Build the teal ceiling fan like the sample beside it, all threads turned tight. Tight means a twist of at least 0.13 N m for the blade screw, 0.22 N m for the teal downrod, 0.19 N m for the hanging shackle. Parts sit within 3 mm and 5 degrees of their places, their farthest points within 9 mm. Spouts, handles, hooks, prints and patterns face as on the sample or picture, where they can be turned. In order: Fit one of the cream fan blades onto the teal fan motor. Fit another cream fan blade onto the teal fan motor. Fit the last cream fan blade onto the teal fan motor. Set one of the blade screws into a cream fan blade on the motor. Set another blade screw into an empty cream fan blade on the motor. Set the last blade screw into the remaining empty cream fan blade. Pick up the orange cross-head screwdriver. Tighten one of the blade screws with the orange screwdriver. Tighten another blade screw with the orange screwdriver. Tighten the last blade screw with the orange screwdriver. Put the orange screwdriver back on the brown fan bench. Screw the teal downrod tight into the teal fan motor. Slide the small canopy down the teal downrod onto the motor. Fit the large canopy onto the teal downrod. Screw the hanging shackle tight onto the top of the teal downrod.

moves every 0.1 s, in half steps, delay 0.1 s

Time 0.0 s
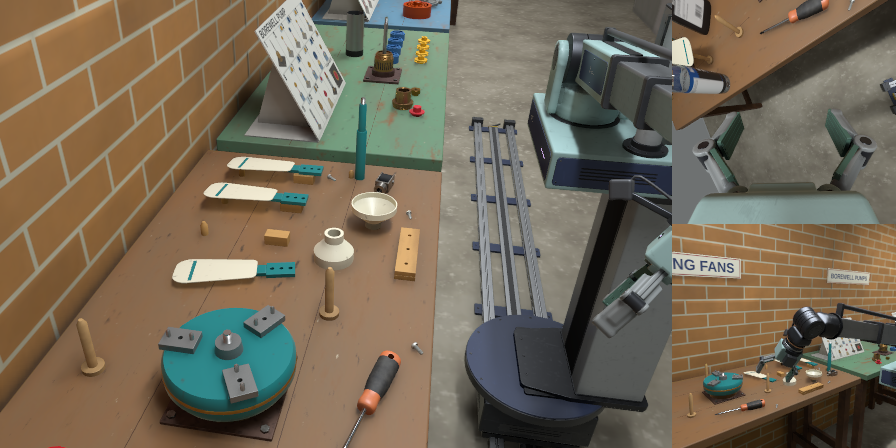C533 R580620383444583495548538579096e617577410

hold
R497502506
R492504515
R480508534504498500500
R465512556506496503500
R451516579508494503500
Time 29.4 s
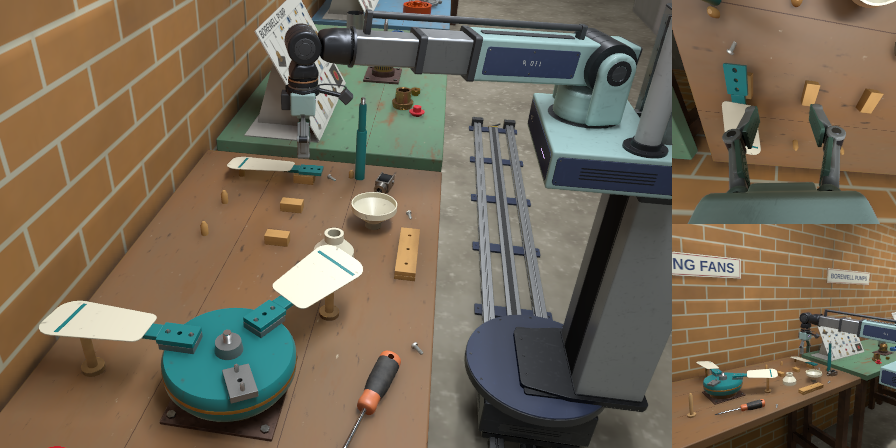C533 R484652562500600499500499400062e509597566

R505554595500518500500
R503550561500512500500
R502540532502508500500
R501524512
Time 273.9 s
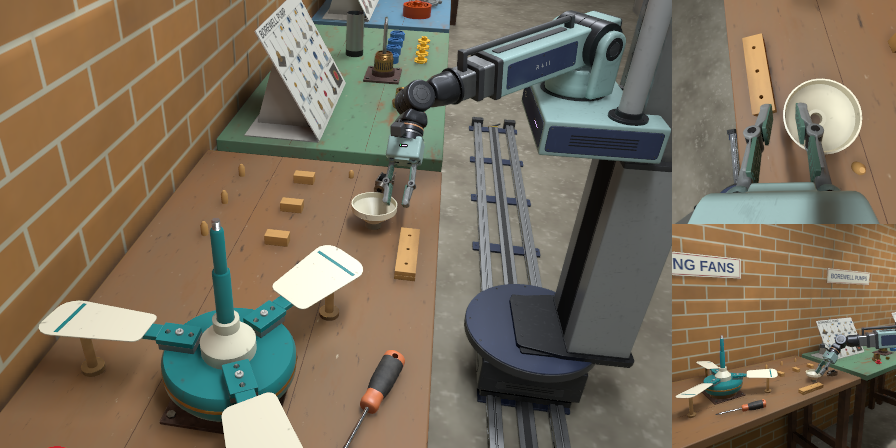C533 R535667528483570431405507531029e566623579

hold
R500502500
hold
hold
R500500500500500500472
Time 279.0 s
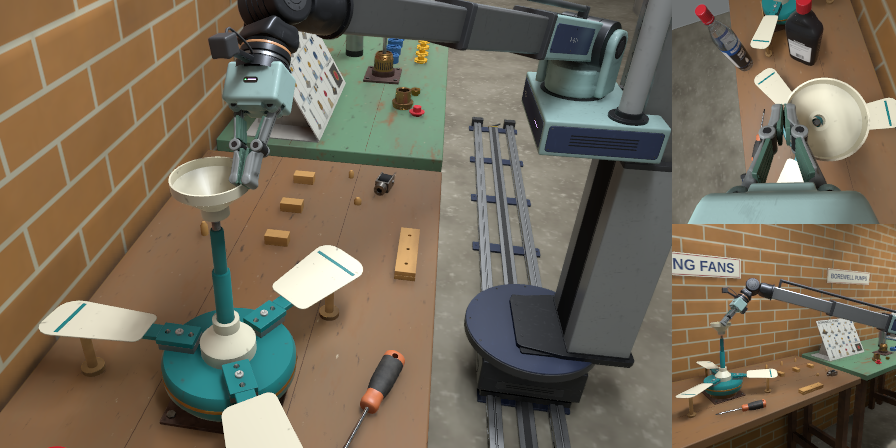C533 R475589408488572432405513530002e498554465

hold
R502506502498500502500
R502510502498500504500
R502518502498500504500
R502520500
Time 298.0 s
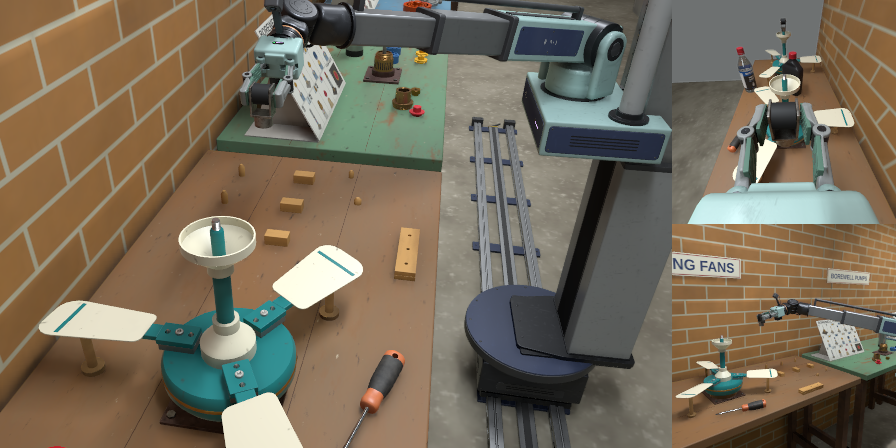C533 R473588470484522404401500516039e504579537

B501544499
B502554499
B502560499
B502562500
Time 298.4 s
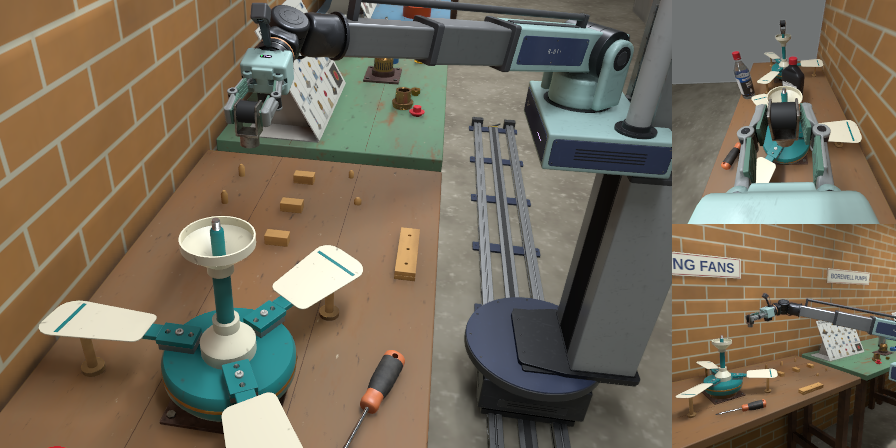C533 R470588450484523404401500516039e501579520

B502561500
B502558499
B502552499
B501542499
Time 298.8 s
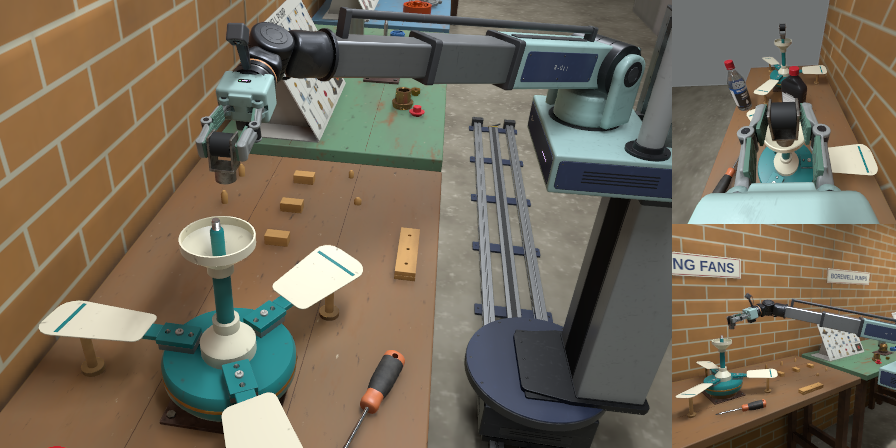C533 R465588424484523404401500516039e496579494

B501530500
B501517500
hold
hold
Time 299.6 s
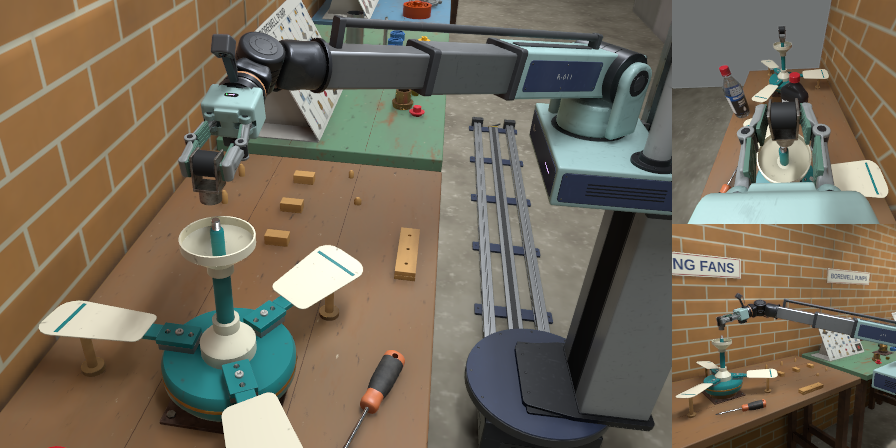C533 R463588413484523404401500516039e494579481

hold
R502510496
R507520495
R507528495
R504530497
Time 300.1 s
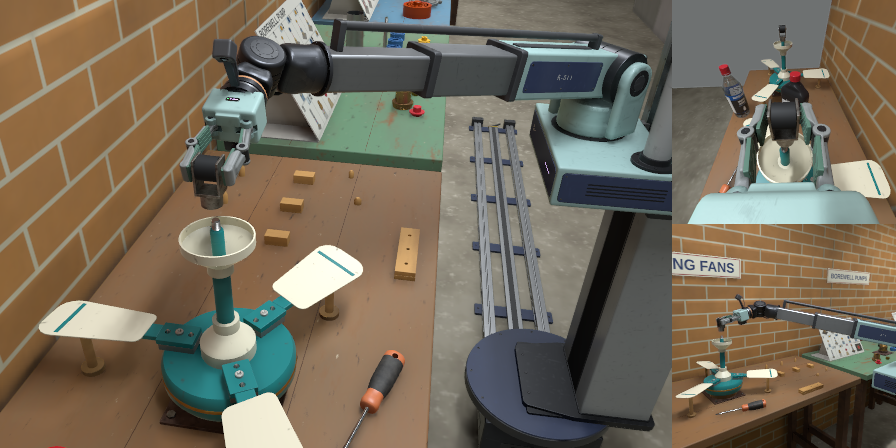C533 R464590413484523404401500516039e494581480

R502522500
hold
hold
hold
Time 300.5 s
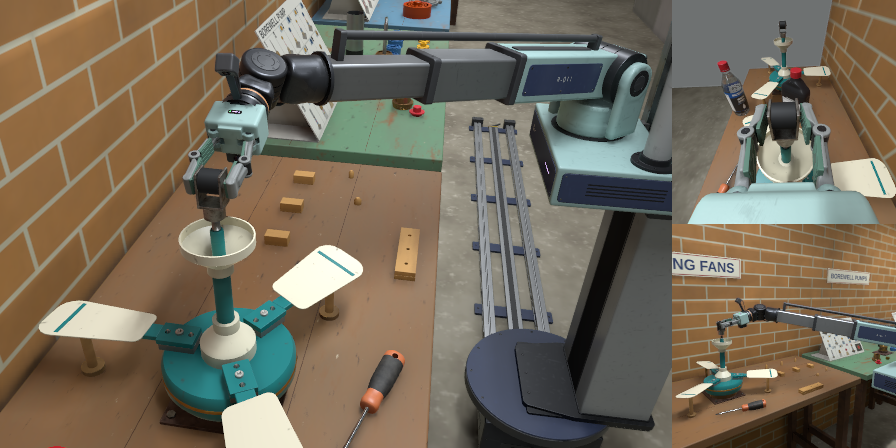C533 R464594412484522404401500516039e494584480

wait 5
R502504502
R500510502
R500516500
R500518500
R500516500
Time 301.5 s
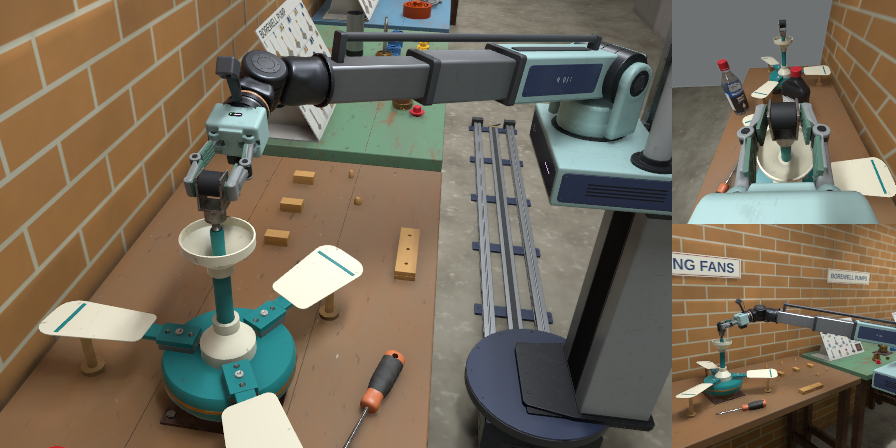C533 R464595413484523404401500516039e494585480

R500514500
R500510500
hold
hold
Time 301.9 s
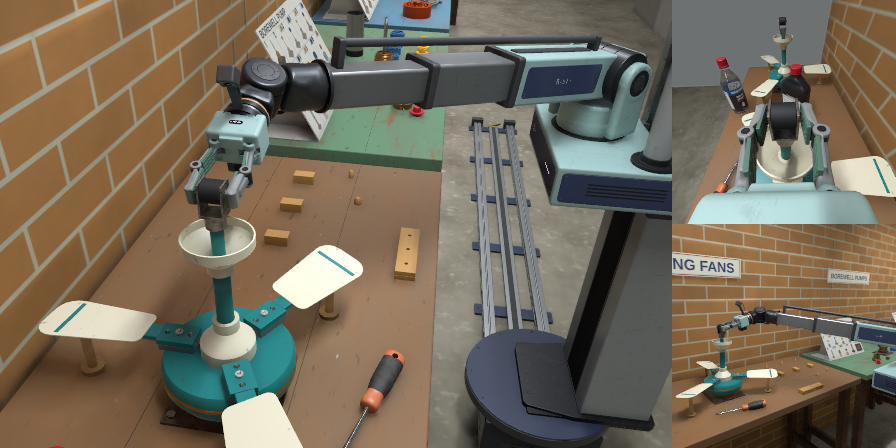C533 R464597413484522404401500516039e494588480

R500504500500500500505
hold
R500504500504498499500
R500504500512498498500
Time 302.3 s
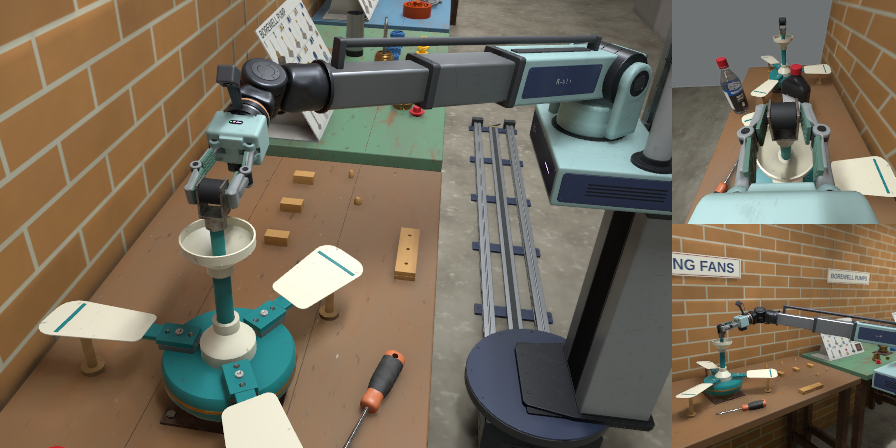C533 R464597413484522404401500516039e494588480

R500504500523500495500
R502504500533500494500
R502504500541500493500
R500502500545500494500
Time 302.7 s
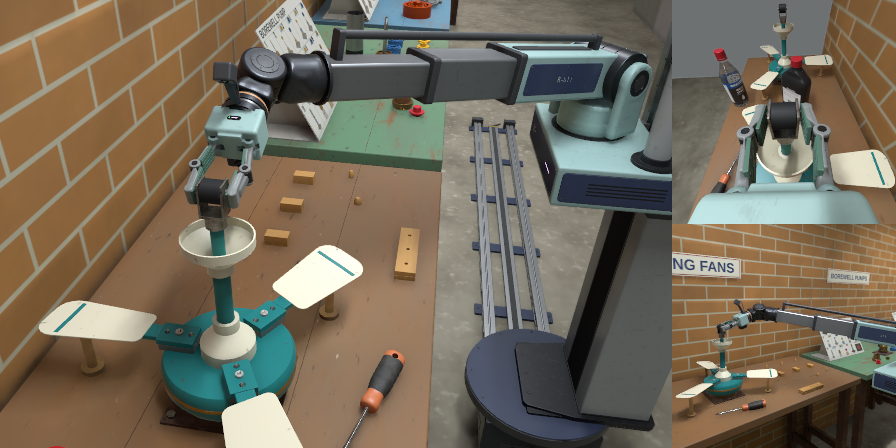C533 R464597413485532407401500516040e494583479

R500502502545500494500
R500502502545500492500
R500504502545500492500
R500504502545500492500
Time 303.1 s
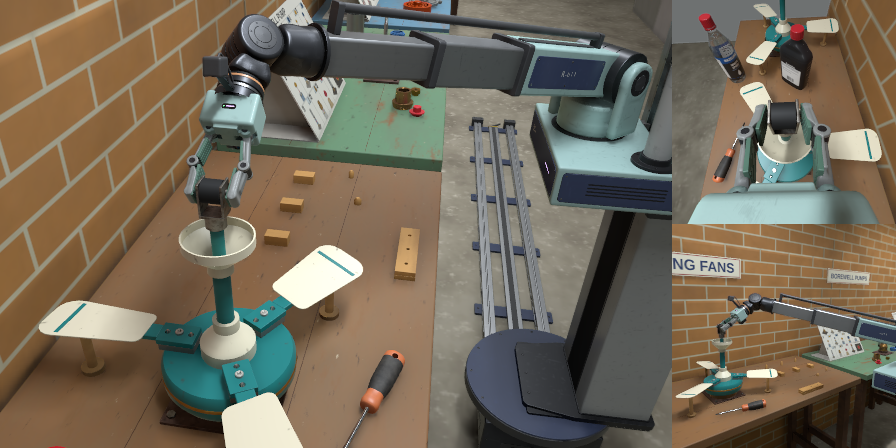C533 R464597413487556418401500516040e492571473

R502504500545500494500
R502502500545500492500
R500502502545500492500
R500502502545500492500
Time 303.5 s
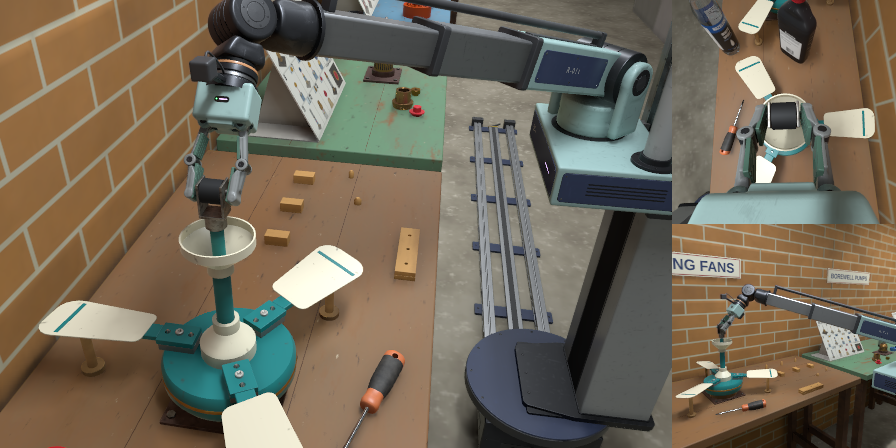C533 R464597413489576435401500516040e490560463

R500502502547500492500
R502502502547500492500
R502502502547500492500
R502502502545500494500
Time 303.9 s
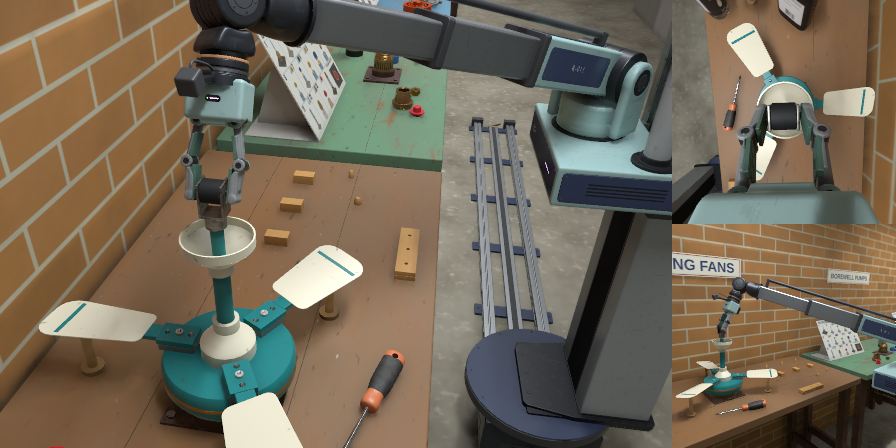C533 R464597413493590458401500516040e487552451

R500502502545500492500
R500502502545500492500
R502502502543498493500
R502502502535498494500
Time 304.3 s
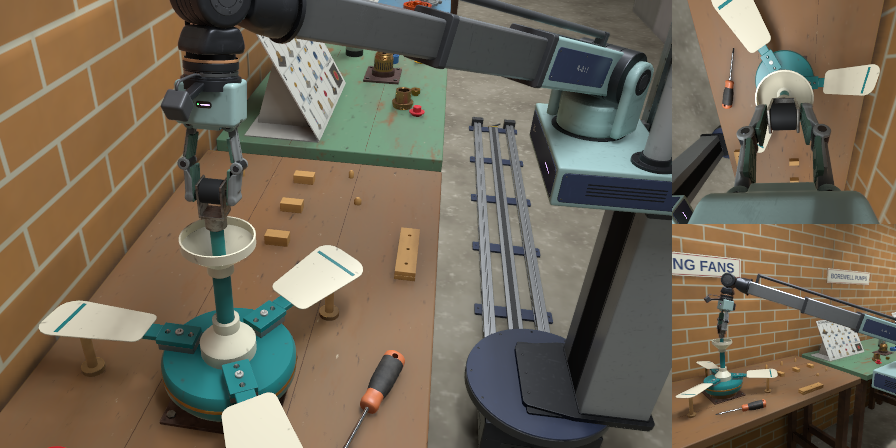C533 R464597413497598483401500516040e484548438

R502502502525500495500
hold
R501502504506500499500
hold
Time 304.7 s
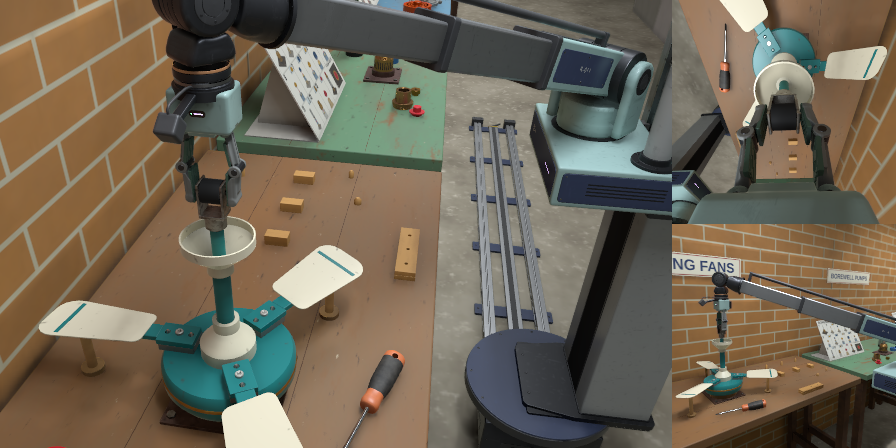C533 R464597412500600499401500516040e482547429

hold
R501502504500500500490
hold
hold
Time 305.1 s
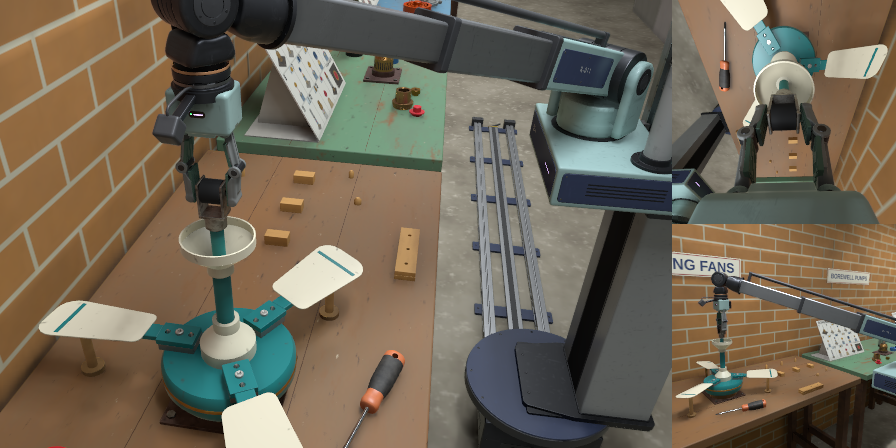C533 R464597412500600499401500516039e482546429

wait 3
R502502502500510500500
R502502502500526500500
R502502502500550500500
R502502502500568500500
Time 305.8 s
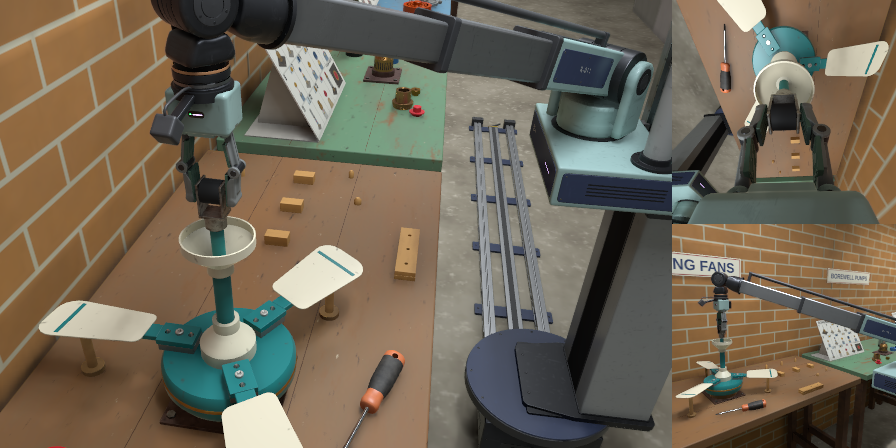C533 R464597412500600500402500522039e482547429

R502502502500566500500
R502502502500552500500
R502502502500532500500
hold
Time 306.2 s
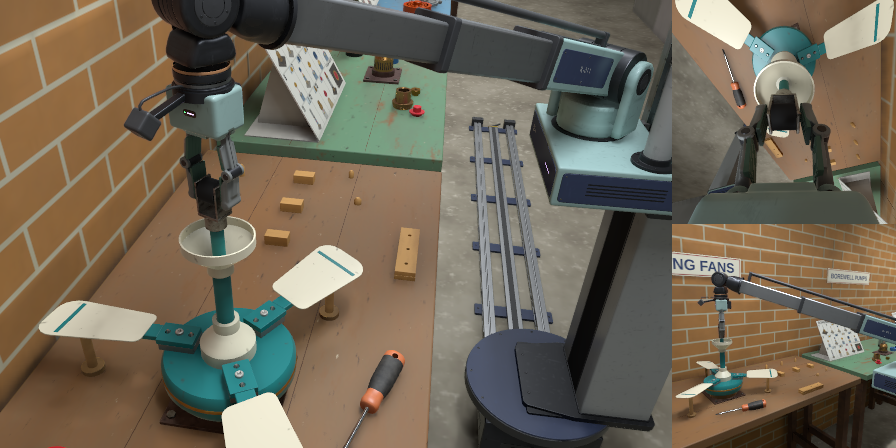C533 R464597412500600500416500554039e482547429

hold
hold
hold
R502502502500500500515
hold
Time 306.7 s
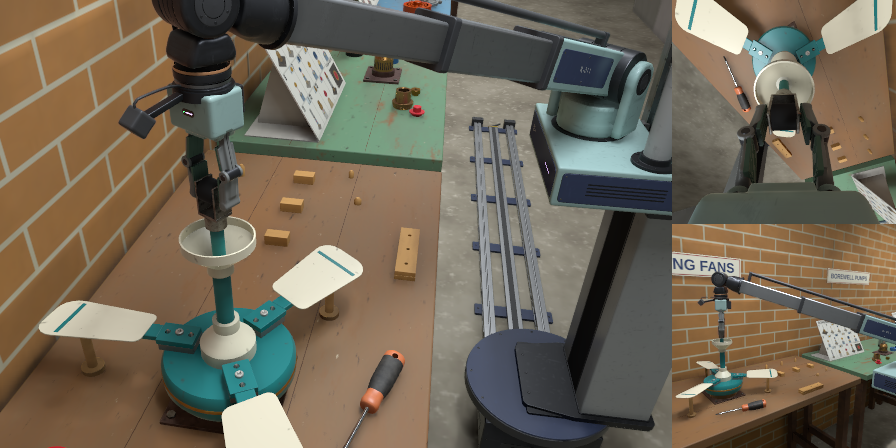C533 R464597412500600500420500560039e483547428

hold
hold
R500502500
hold
R500500500500490500500
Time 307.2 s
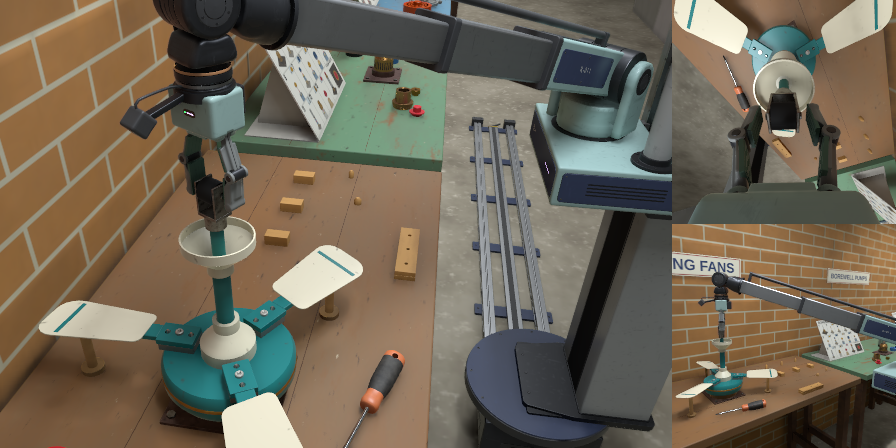C533 R465597413500600500420500560054e483547429

R500500500500472500500
R498500498500444500500
R498500498500410500500
R498500498500384500500
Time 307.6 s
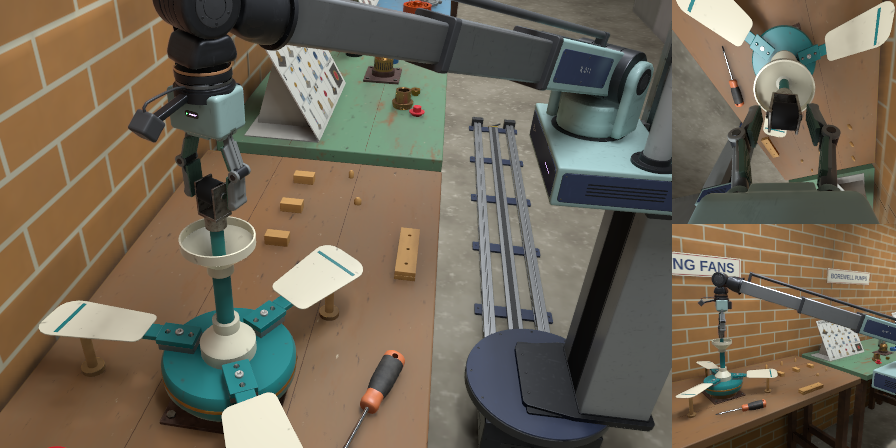C533 R464597413500600500409500542054e483547429

R498500500500370500500
R500500500500366500500
R500500498500366500500
R500500498500364500500
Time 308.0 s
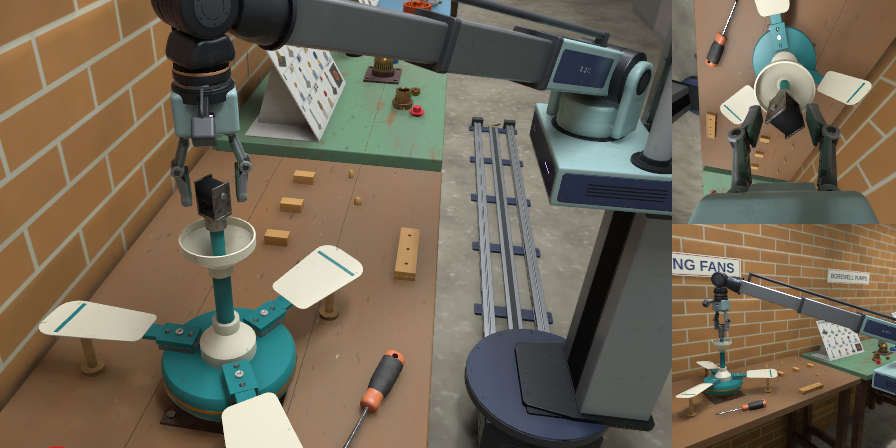C533 R464597412500600500405500469054e482547428

R500500498500364500500
R498500500500364500500
R500500500500364500500
R500500500500364500500
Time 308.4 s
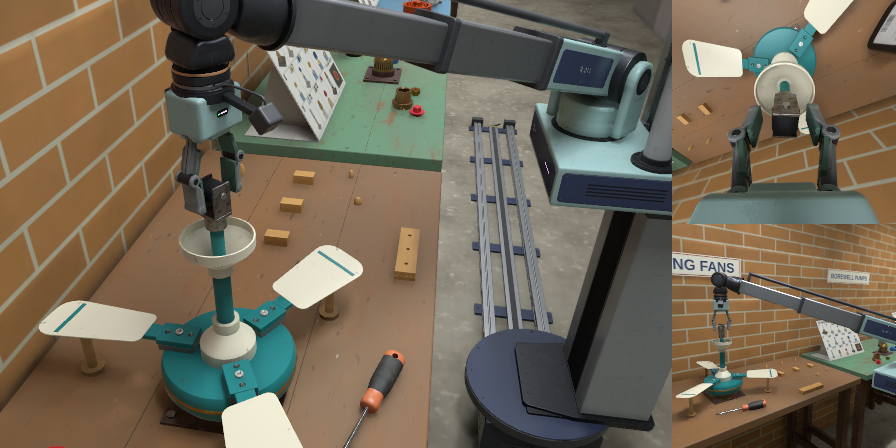C533 R464597412500600500456500410054e482547428

R500500500500366500500
R500500500500366500500
R500500500500364500500
R500500500500364500500
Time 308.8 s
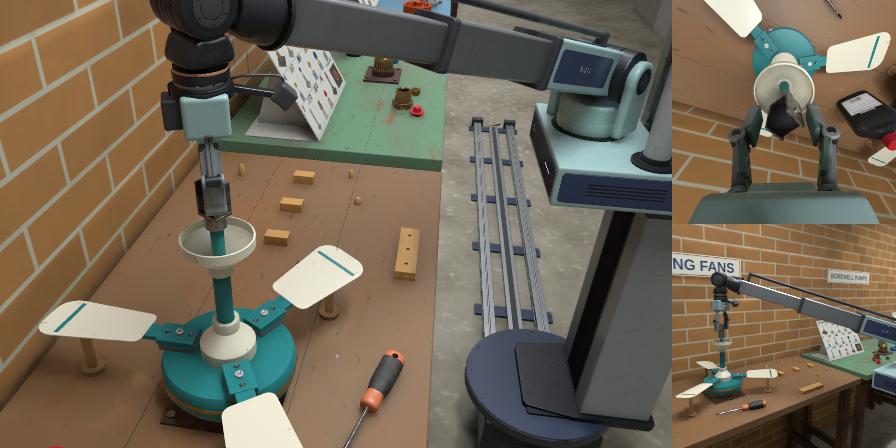C533 R464597412500600500533500406054e482547428

R500500500500364500500
R500500500500366500500
R500500500500364500500
R500500500498364500500
